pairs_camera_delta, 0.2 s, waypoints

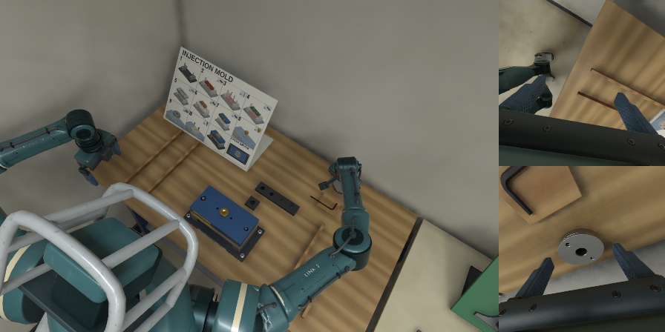R 348 61 1180, 23 28 93, -64 -68 36, 94. L -446 2 995, -7 52 85, 37 -78 51, 110. Base. Camera 1042, 7 -52 -85

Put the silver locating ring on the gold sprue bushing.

R: position x=-1 y=+7 z=+12 rotation rx=+0.1 ry=+0.0 rz=+0.0 | L: position x=+0 y=+0 z=+0 | base forward=+0 left=+0 turn_left=+0.0
